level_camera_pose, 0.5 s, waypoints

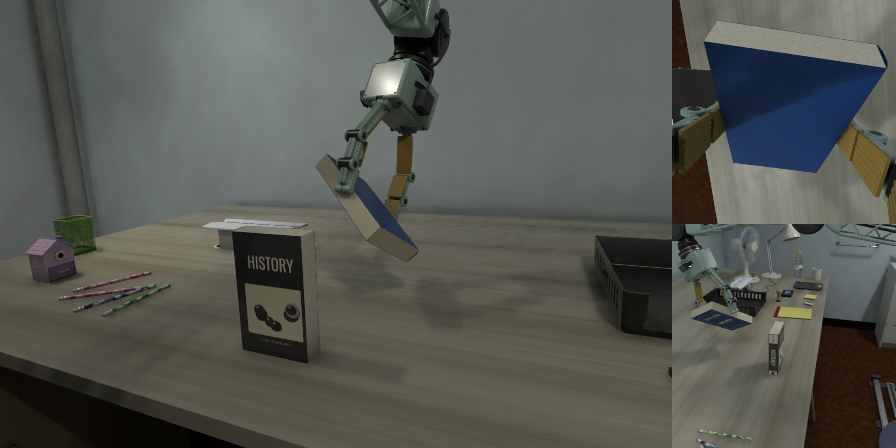R 55 114 737, -34 87 -35, 58 49 65, 128. Camera 292, -1 21 98, 100 4 0
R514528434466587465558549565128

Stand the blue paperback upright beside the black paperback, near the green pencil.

R491528436465583457508548587115
